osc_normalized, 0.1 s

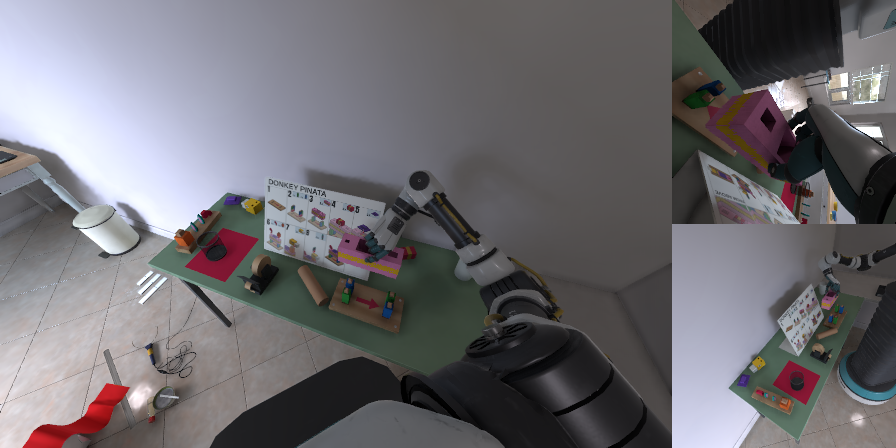R 388 -307 233, 36 35 -86, -70 71 0, 35, tips 16 13 125, 15 82 126, 6 45 62, -10 43 56, -22 42 51. Base. Head -25 46. Camera 62 -42 769, 63 -29 -72, -42 -91 0

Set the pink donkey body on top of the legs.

[0.004, 0.003, 0.000, 0.000, 0.000, 0.000, 0.59, 0.000, 0.000, 0.000, 0.000, 0.000, 0.000, 0.000, 0.000, 0.000, 0.000, 0.000, 0.000, 0.000, 0.000, 0.000, 0.000, 0.000, 0.000, 0.000, 0.000]
